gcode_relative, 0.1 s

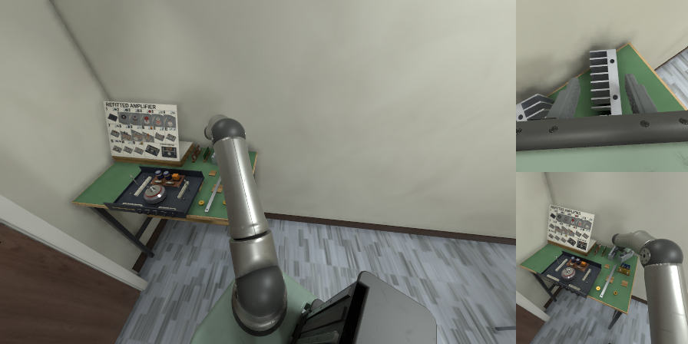R 581 -509 89, 0 -69 -72, -100 1 0, 57. Camera -18 85 687, 43 -57 -70, -80 -60 0

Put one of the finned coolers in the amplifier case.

G91 G1 X-0.6 Y0.8 Z-6.0
